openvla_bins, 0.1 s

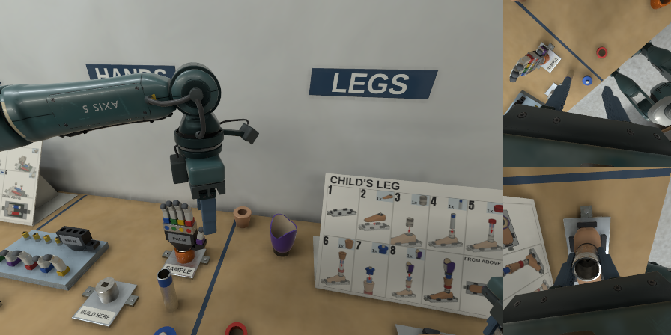R 463 327 431, 6 89 46, 0 46 -89, 37. L -79 81 407, -2 88 47, 33 45 -83, 57. Base. Camera 570, 0 -88 -47

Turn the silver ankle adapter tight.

128 128 128 128 138 133 3 128 128 128 128 128 128 131 128 128 128
